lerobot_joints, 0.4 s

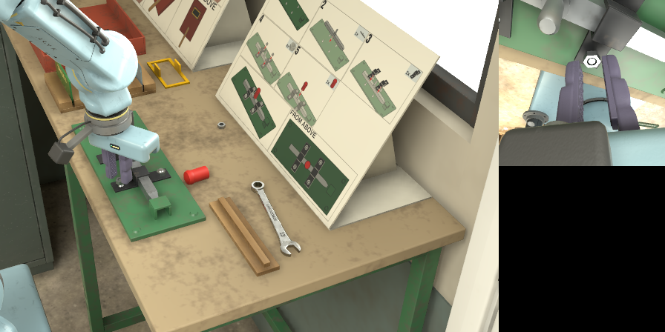R joints -37 7 -3 132 -11 47 -16, 338 185 956, 1 1 -100, 60 -80 0, 17. Torso joints 460. Camera 111 -741 1667, 36 72 -60, 90 -43 2
{"j1.pos": -36.9, "j2.pos": 7.5, "j3.pos": -3.5, "j4.pos": 131.8, "j5.pos": -11.5, "j6.pos": 46.7, "j7.pos": -16.0, "grip.pos": 24, "t1.pos": 459.8}

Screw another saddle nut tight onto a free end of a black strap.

{"j1.pos": -31.0, "j2.pos": 6.9, "j3.pos": 2.3, "j4.pos": 132.5, "j5.pos": -12.7, "j6.pos": 46.4, "j7.pos": -61.8, "grip.pos": 24, "t1.pos": 459.8}
